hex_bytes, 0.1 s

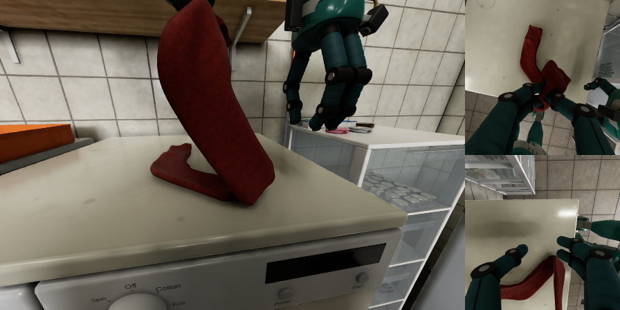R 110 15 230, 1 100 0, 20 0 -98, 45, tips 0 -32 146, 12 31 147, -12 30 146. L -42 -103 206, -4 95 30, 94 -7 35, 0, tips 0 9 145, 12 -3 147, -12 -3 146. Base. Head -10 18. Camera 119, 0 31 95, 100 0 0

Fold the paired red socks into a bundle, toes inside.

800800800800800800A4A8008008008008008008008008008467D886B7FE7E37FBFFF800800800800800800800800800800800800800800
